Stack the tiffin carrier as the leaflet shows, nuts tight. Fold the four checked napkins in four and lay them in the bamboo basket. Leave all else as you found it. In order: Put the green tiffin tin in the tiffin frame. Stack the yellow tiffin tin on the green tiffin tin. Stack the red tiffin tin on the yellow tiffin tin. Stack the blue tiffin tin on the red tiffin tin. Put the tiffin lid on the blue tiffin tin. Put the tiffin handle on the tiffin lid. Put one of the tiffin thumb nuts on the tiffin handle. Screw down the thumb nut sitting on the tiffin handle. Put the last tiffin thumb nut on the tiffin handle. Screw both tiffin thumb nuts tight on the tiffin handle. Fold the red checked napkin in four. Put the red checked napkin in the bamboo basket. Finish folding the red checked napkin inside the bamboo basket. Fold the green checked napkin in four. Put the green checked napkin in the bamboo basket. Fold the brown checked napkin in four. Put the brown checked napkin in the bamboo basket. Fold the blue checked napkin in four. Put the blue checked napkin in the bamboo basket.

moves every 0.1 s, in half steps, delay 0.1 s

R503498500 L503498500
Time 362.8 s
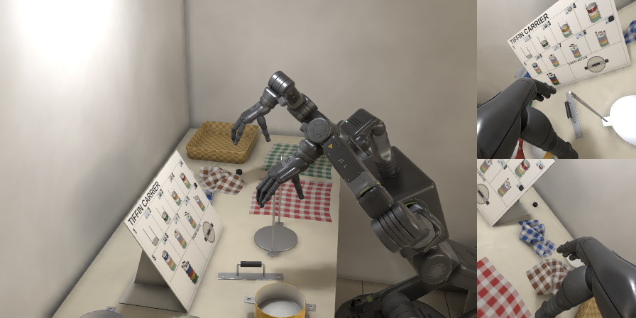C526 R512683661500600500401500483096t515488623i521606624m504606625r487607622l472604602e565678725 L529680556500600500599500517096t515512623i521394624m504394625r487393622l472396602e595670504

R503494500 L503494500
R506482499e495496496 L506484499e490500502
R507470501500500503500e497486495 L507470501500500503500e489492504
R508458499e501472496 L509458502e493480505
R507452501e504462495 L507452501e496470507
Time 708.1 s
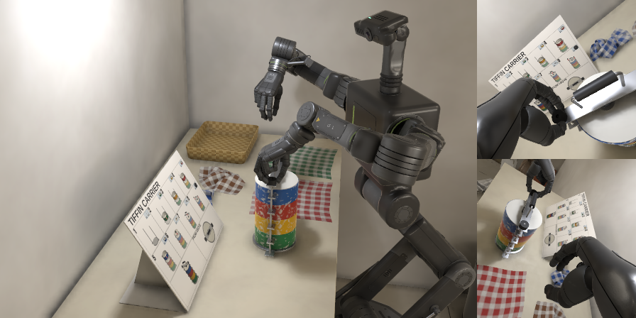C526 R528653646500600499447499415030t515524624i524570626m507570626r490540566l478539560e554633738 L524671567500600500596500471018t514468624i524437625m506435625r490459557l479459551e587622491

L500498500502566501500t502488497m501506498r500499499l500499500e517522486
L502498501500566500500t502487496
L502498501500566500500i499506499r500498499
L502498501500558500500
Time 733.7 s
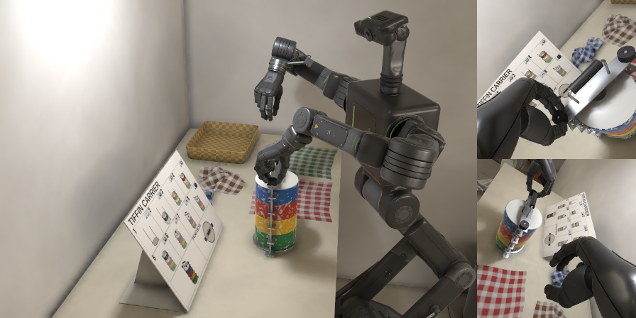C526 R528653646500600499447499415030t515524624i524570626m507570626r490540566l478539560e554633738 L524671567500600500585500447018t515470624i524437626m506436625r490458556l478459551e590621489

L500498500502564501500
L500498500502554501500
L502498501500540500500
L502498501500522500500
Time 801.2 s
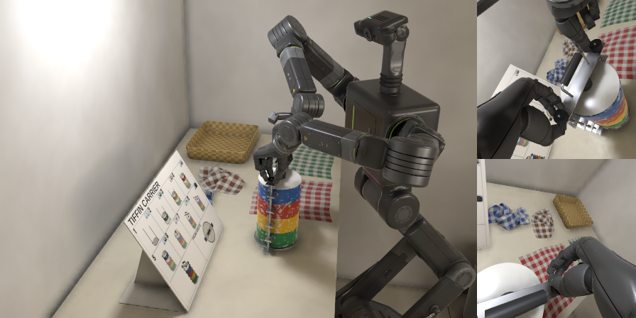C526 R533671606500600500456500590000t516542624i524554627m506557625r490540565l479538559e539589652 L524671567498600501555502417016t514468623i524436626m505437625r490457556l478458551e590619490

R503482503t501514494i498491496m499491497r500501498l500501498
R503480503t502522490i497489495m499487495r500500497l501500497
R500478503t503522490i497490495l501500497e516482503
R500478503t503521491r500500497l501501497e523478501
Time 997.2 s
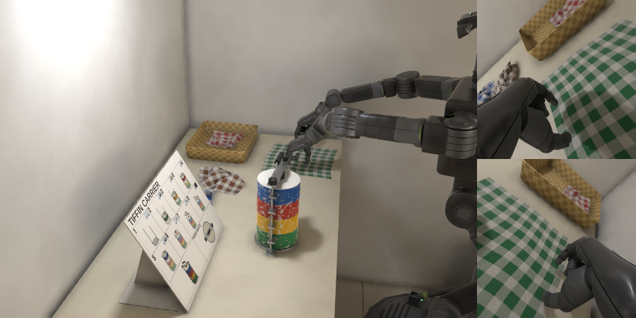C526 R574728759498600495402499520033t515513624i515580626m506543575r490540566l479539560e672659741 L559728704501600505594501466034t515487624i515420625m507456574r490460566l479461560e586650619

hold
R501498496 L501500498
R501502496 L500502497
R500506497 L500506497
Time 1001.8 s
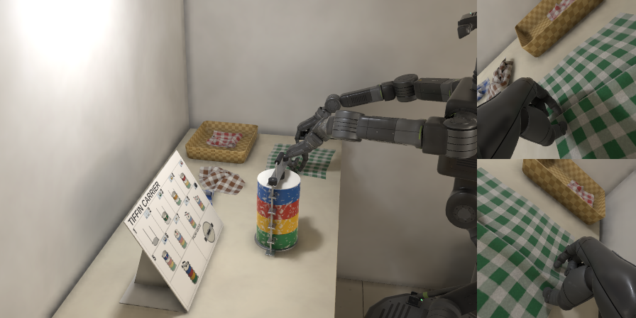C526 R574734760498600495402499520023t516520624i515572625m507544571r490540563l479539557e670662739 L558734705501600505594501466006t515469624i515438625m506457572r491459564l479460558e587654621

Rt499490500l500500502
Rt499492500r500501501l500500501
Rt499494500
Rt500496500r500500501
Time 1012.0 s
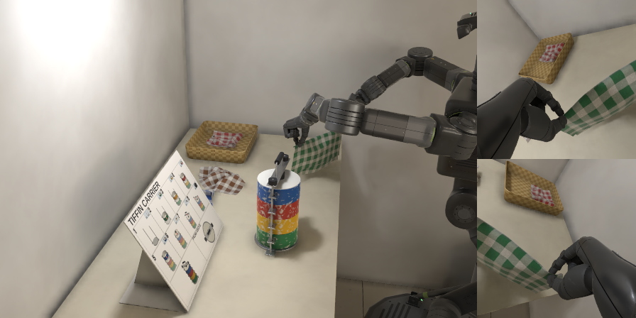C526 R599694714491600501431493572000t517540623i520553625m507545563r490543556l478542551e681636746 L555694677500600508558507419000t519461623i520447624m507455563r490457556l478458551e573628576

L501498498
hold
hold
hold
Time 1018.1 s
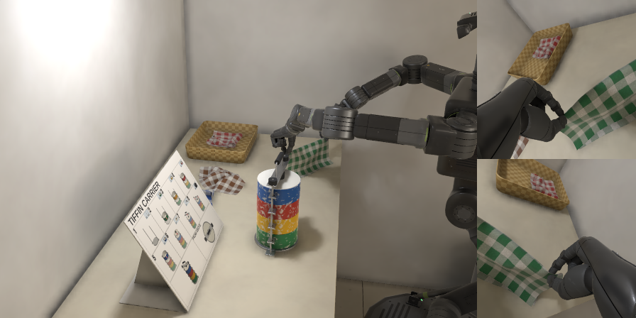C526 R589710727494600498431497572000t517540623i520553624m507545563r490543556l478542551e677645745 L544710690503600506558503419000t519461623i520447624m507455563r490457556l478458551e574641594

R484516520 L485518519498500499500
R485520519 L483520517
R486520517 L486520517
R487520515498500499500 L487520515499500502500
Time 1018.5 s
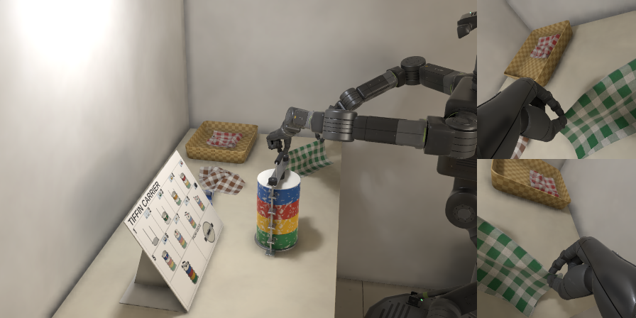C526 R585714731495600498431498572000t517540623i520553624m507545563r490543556l478542551e676646744 L541714694504600505558502419000t519461623i520447624m507455563r490457556l478458551e576645600

R487520515 L487520515
R489522514 L487520515498500499500
R489522514 L489522514
R489522514500500500500 L489524514
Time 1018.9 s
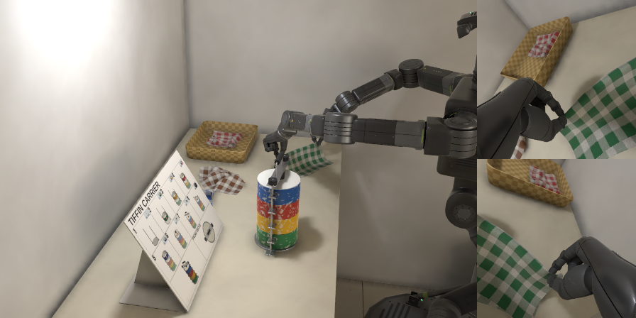C526 R583719734496600497431499572000t517540623i520553624m507545563r490543556l478542551e674649743 L538719697504600503558500419000t519461623i520447624m507455563r490457556l478458551e578650606

R489524514 L487524513
R490524512 L490524512
R490524512 L491526511
R491526511500500500500 L491526511
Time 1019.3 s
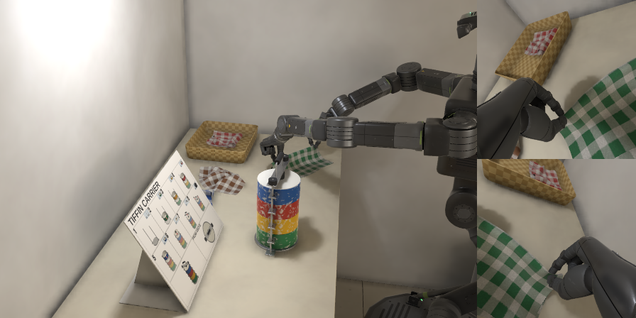C526 R580724737496600496431500572000t517540623i520553624m507545563r490543556l478542551e672652742 L536724700504600503558500419000t519461623i520447624m507455563r490457556l478458551e582656611

R491526508e486510491 L492526509
R492520506 L494520508
R496512505 L496514502
R499506502 L500506500
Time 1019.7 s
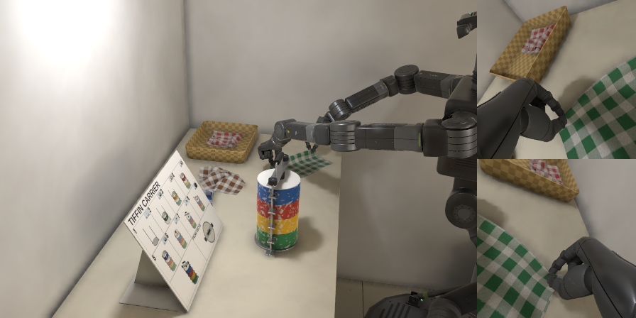C526 R578729739496600496431500572000t517540623i520553624m507545563r490543556l478542551e670654741 L534729703504600503558500419000t519461623i520447624m507455563r490457556l478458551e586661617

hold
hold
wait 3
L501496496
L502494494
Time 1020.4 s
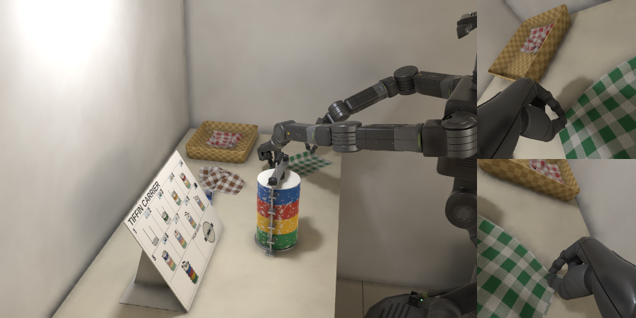C526 R578730740496600496431500572000t517540623i520553624m507545563r490543556l478542551e670654741 L534730703504600503558500419000t519461623i520447624m507455563r490457556l478458551e586661617

hold
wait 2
Rt500517493 Li500516493
Rt499507497i498492496m500499502r500499502l501499501 Lt498494497i499507497m500500502r500501502l500501501
Rt498487501i497512501m500499506r500498507l501498505 Lt497513501i497486501m500501507r500501504l500501503
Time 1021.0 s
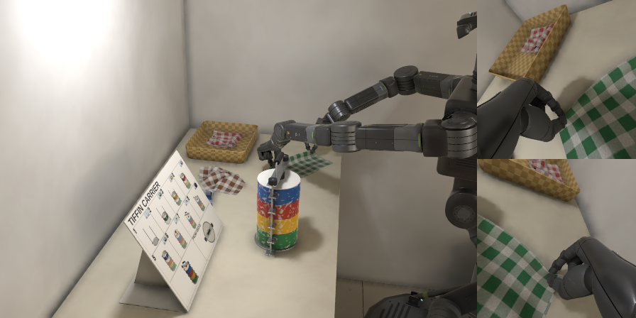C526 R578730739496600496431500572000t517540623i520553624m507545563r490542556l478542551e670654741 L534729702504600503558501419000t518461623i518447624m507455563r490458556l478458551e586661617

Rt498473501i496527501m500499510r500498506l500499506 Lt497526501i497473501m500501507r500501506l501503506
Rt499470501i496530501m500499509l501498507 Lt497528502i497470502m500500506r500501505l501502507
Rt500480500i498519500r500500502 Lt499518501i499482501m499500506
Rt500492500r500500502l501499503 Li500494500r500500502
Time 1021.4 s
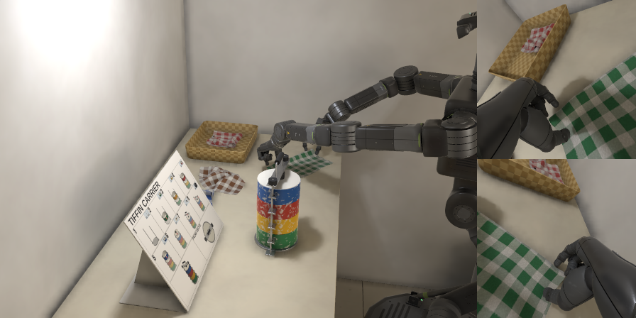C526 R578730739496600496431500572034t515513624i515581625m507543573r490540562l479539558e670654741 L534729702504600503558500419034t515487624i515419626m506456571r490459563l479461558e586661617

Rt500499500r500500502 Lm500500503r500500502
Rr500500502 Ll500500501
Rr500500502 Lr500500502
hold
Lr500501501
Lr500501501
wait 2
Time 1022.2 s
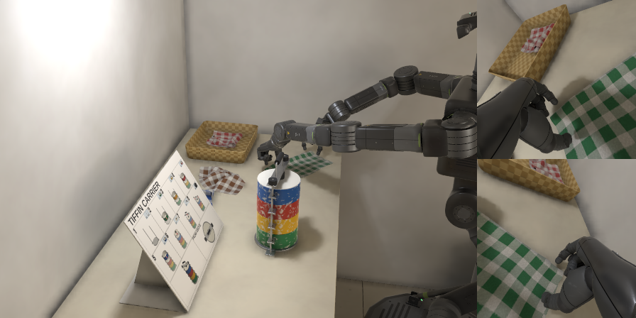C526 R578730739496600496431500572035t515512624i515582625m507543574r490540566l479539560e670654741 L534729702504600503558500419036t515488625i515418626m506456574r490460566l479461560e586661617

R500484497 L503484497
R501468496 L503468497
R504450495 L505450494e483462483
R506442492502500501500 L506442489502500501500
R512436489503500503500 L510436485503500503500
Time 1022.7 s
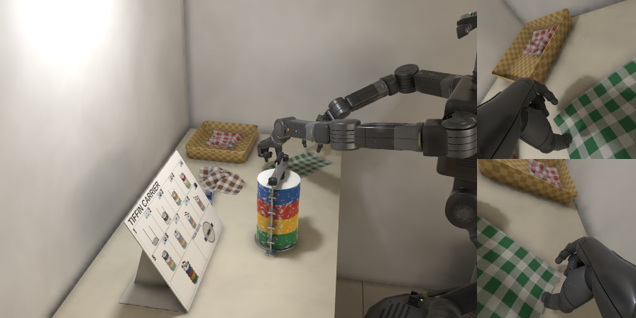C526 R579724739496600496431500573035t515512624i515582625m507543574r490540566l479539560e672650742 L534723702504600503558501419036t515488625i515418626m506456574r490460566l479461560e582654613

R515438484505500504500 L512440479505500504500
R521440481506500505500e515470510 L517440473505500504500
R523444478506500505500e518470510 L520444470506500502500
R523454478 L517454473506500502500
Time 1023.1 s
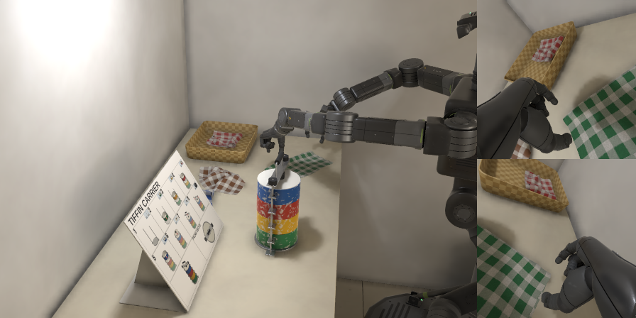C526 R582712736493600500431495572035t515512624i515582625m507543574r490540566l479539560e676645744 L536712699501600506558505419036t515488625i515418626m506456574r490460566l479461560e577645603

R520468482503500503500 L512466479
R509482489 L507482488
hold
hold
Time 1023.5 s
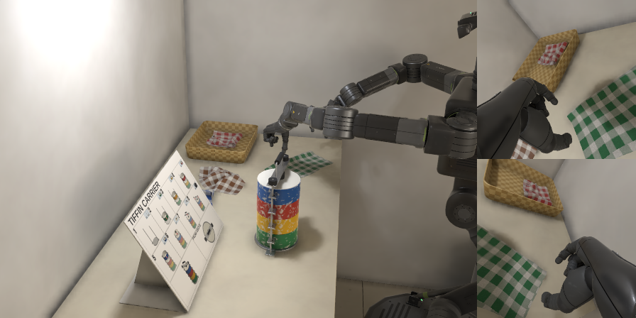C526 R584707734491600502431493572035t515512624i515582625m507543574r490540566l479539560e678643745 L538706695500600508558507419036t515488625i515418626m506456574r490460566l479461560e576641598

R501498498
hold
hold
R500494497500492500500t500503500i500497500 L506488489
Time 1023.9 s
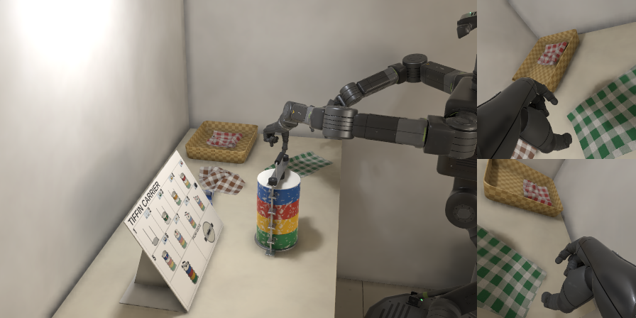C526 R584707734491600502431493572035t515512624i515582625m507543574r490540566l479539560e678643745 L538706695500600508558507419036t515488625i515418626m506456574r490460566l479461560e576641598

R495492496501484498500t500505500i500495500 L511478480499500502500
R491490495501476498500 L514468470e493468474
R486490491501468498500t500504500i500495500 L519464464497500500500
R486490491503464497500t500499500i500499500 L520460460497500500500
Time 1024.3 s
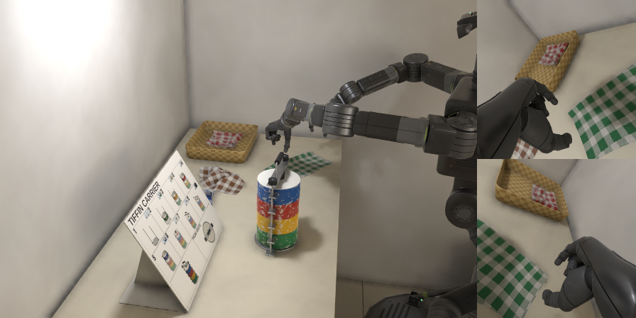C526 R583706733492600501421493561028t515517624i515577625m507543574r490540566l479539560e679642746 L540702691500600507558506419036t515488625i515418626m506456574r490460566l479461560e574636593

R485490490503464497500t500503500i500496500l500500499 L523460459497500500500
R485492490501464498500t500501500i500498500l500500501e494490498 L523462459497500500500
R485494487501464498500l501500500 L523466459497500500500
R485496487501464498500t500506499i500494499m500500498r500500499l500500499 L524466461496500502500
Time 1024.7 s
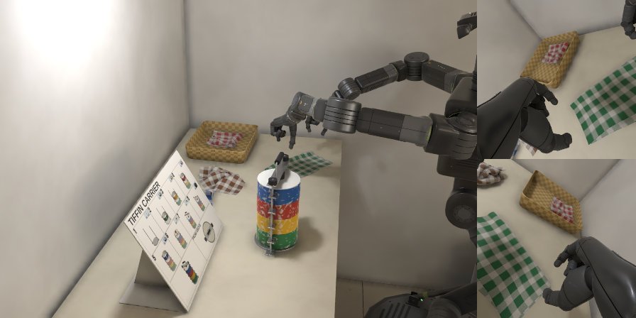C526 R579704731494600500409494540025t515518624i515574625m507543574r490540566l479539560e679641746 L545695683499600506558505419036t515488625i515418626m506456574r490460566l479461560e574630584

R483498486503464497500t500501500i500499500m500501500r500500501l500500499 L526466459
R483496486503466497500t500505500i500495500m500500499r500500499 L527468460497500500500e504470467
R484498485501464498500t500498501i500503501m500500502r500500501l500500501 L527470460497500500500
R483498483501464498500 L529472459
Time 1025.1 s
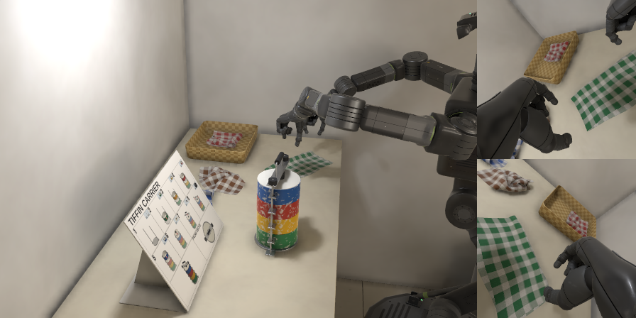C526 R576704729496600501401496517020t515522624i515571625m507543573r490540565l479539559e677641745 L549689675498600504558504419036t515488625i515418626m506456574r490460566l479461560e574624577

R480500484501464498500 L530474460497500500500
R478504479501464498500t500499500 L530476460
R479510478500464497500e473516486 L530478460
R479514475500464500500e471520484 L531478458498502499500
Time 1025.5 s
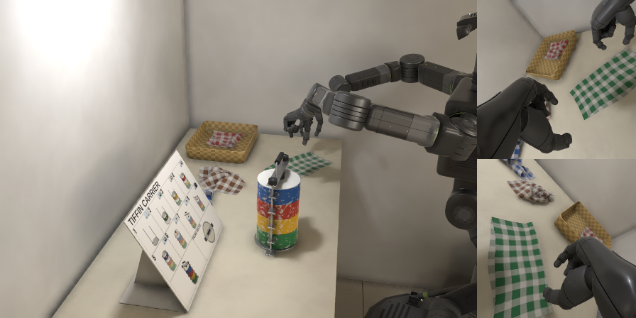C526 R572706725498600500400498492024t515519625i515574626m507543575r490540566l479539560e672643743 L555684668498600503558504419036t515488625i515418626m506456574r490460566l479461560e575621569

R477516474500464500500e467524481 L534478458
R477520471501464498500 L536480459497502497500
R479522472501464498500 L536478462
R480526474501464498500 L537480461
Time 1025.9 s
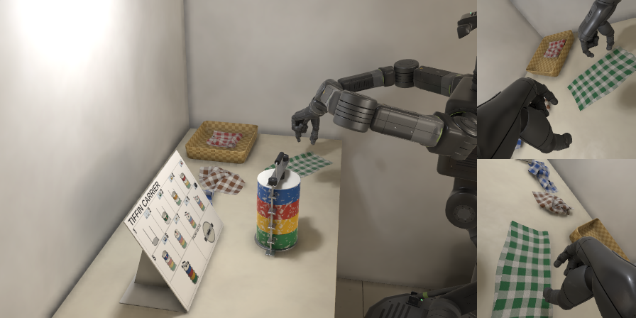C526 R567710720499600500405499468024t515519624i515574626m507543575r490540566l479539560e666649739 L562680660499600502557502418036t515488625i515418626m506456574r490460566l479461560e577619561

R481528476501464498500 L537480461498500499500
R483530476501464498500 L540484460
R485536477500464500500 L543484460498502499500
R490550481500472500500 L543486460e515488466
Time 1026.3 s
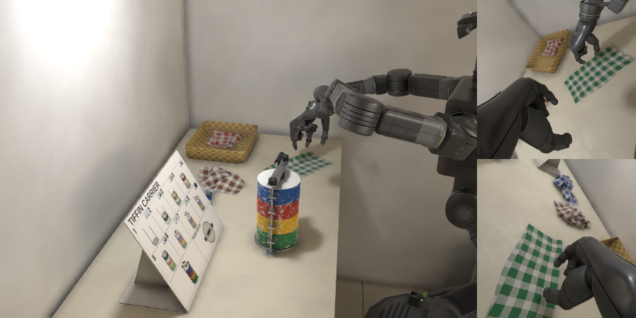C526 R563716715500600500416500446024t515519624i515574626m507543575r490540566l479539560e659656732 L569677652499600501557501418036t515488625i515418626m506456574r490460566l479461560e579618553

R493562484500478500500 L542486462498502499500e515488469
R496560486502486501500 L534490468e512496473
R498546490502490501500 L526492477
R501526496 L514496489498500499500
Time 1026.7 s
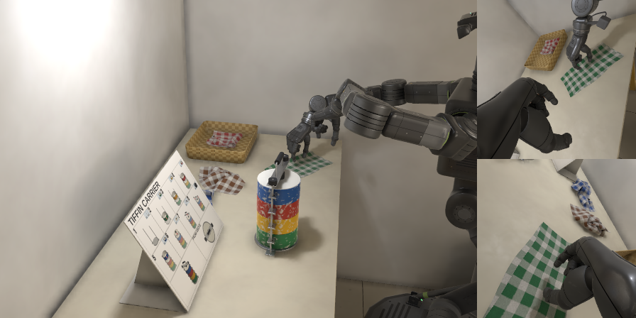C526 R562727713500600500422500437024t515519624i515574626m507543575r490540566l479539560e654663726 L576676646500600501557501418036t515488625i515418626m506456574r490460566l479461560e582617547

hold
hold
hold
L503498500
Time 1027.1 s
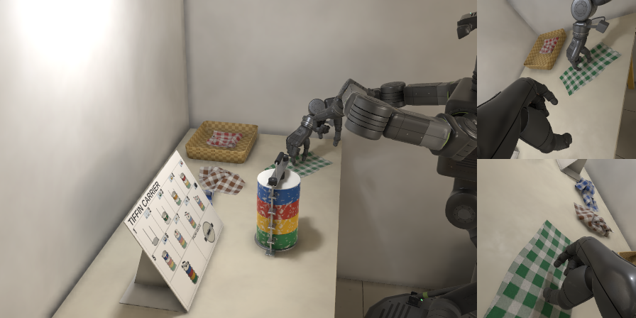C526 R562729713500600500423500436024t515519624i515574626m507543575r490540566l479539560e654664725 L576675645500600500556500417036t515488625i515418626m506456574r490460566l479461560e582616547

hold
hold
R502498501 L503498503
hold
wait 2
